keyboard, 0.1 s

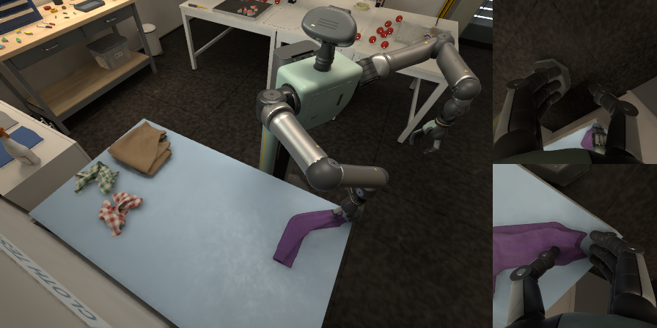R 448 1004 457, -7 100 -1, 99 7 11, 47, tips 0 -33 145, 23 31 146, 0 31 146, -23 32 146. L 831 830 732, 0 100 0, 27 0 -96, 43, tips 0 31 145, 23 -30 146, 0 -30 147, -23 -30 147. Base. Camera 1824, 0 80 60, 100 0 0

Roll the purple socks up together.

R> a1 s1 x10
